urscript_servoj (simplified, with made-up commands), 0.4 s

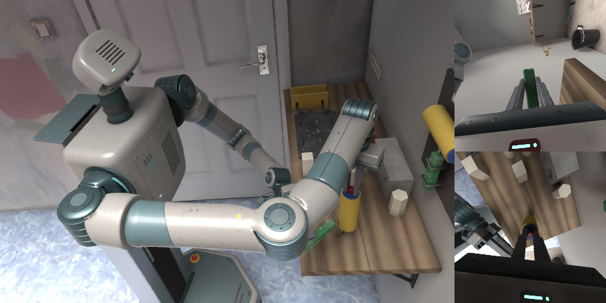R joints 90 -2 -81 72 -94 99 3, 624 120 195, 1 -1 -100, 95 -31 1, 17. L joints 10 33 -40 121 60 -15 -117, 530 -6 101, 55 -84 2, 1 -2 -100, 29. Torso joints 736. Base. Camera 616 -579 997, -33 66 -67, 94 30 -16
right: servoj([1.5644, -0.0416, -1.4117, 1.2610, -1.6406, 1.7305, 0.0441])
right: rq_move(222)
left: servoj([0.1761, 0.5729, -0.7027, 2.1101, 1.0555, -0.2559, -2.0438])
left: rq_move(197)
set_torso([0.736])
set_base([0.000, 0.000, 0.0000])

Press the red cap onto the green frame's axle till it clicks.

right: servoj([1.5475, -0.0403, -1.4225, 1.2577, -1.6508, 1.7146, 0.0382])
right: rq_move(237)
left: servoj([0.1812, 0.5730, -0.7034, 2.1086, 1.0566, -0.2630, -2.0421])
left: rq_move(216)
set_base([0.000, 0.000, -0.0003])
